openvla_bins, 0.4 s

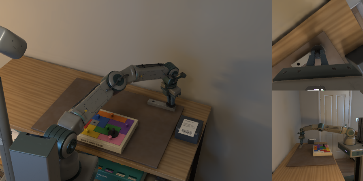R 192 60 2119, 8 73 68, 63 49 -60, 17. Base. Camera 1363, 6 -80 -59

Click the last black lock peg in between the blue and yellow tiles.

88 108 90 128 128 128 22 128 128 128
